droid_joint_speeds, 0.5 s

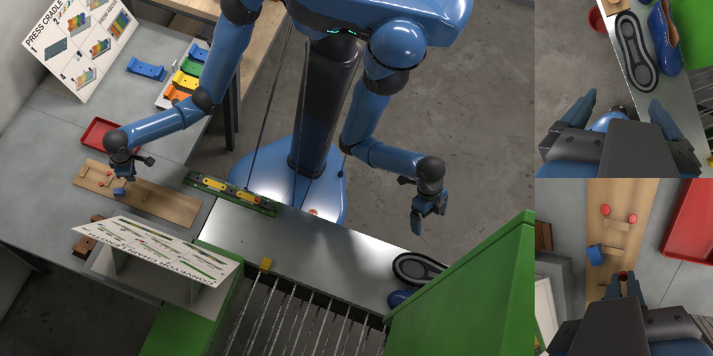R joints 22 17 89 0 -106 37, 504 -386 64, 0 0 -100, -85 -52 0, 14. L joints 69 -9 143 0 -113 0, 195 511 195, 13 35 -93, 93 -36 -1, 94. Torso joints 655. Base. Camera 930 333 1589, -39 -20 -90, -51 86 4

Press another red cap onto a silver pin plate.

[-0.40, -0.37, 0.55, 0.00, -0.17, 0.40, 1.00, 0.00, 0.00, 0.00, 0.00, 0.00, 0.00, 0.00, 0.000, 0.000, 0.000, 0.000]
